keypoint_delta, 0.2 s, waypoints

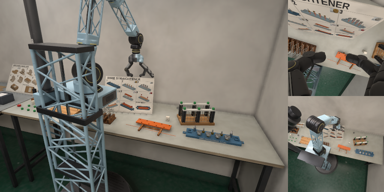R -54 345 1311, 1 100 0, 100 -1 0, 48, tips 0 -37 157, 30 125 157, 0 34 160, -30 124 157. Base. Camera 653, 1 36 93, 100 -2 0

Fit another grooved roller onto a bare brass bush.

R453500531494500510502501491t500499501i500500501m500500500r500500501 B500500500
